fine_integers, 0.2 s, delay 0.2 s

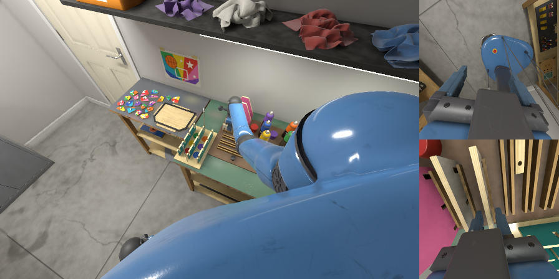R 568 -443 917, 0 0 -100, -61 79 0, 29. L 172 220 885, 0 0 -100, 5 -100 0, 94. Base. Head -28 58. Camera 91 -32 1741, 47 -25 -85, -47 -88 0
56793,-44296,91667,10184,-29681,-30,2906,17189,22020,88463,-31399,-770,27,9400,0,0,0,-4872,10116

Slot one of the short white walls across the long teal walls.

56755,-44263,91627,10189,-29690,-19,6,17163,22024,88463,-31400,-770,25,9400,7,-7,-4,-4886,10113
